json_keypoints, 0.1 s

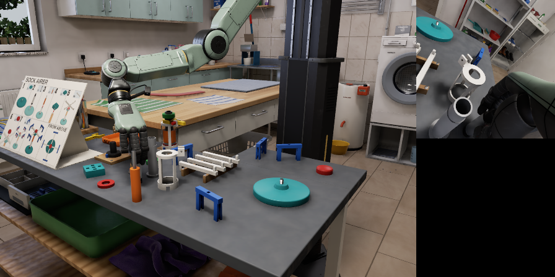R 656 132 78, 0 0 -100, 3 100 0, 19, tips 20 35 149, 31 74 150, 8 72 151, -14 48 80. Base. Camera 906 1022 402, -46 -84 -28, -88 48 0
{"arm": {"points": [656.1, 131.3, 198.2, 655.6, 112.2, 78.1, 656.7, 151.3, 78.2], "thumb": [20.0, 34.7, 148.8], "index": [30.5, 73.6, 149.8], "middle": [7.9, 72.4, 150.6], "ring": [-13.7, 48.3, 79.9]}, "base": [0.0, 0.0, 0.000]}

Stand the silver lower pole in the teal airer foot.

{"arm": {"points": [656.1, 131.3, 197.9, 655.6, 112.4, 77.9, 656.7, 151.1, 78.0], "thumb": [19.0, 33.8, 148.6], "index": [30.5, 69.6, 149.8], "middle": [7.9, 73.0, 149.3], "ring": [-13.5, 48.3, 79.3]}}
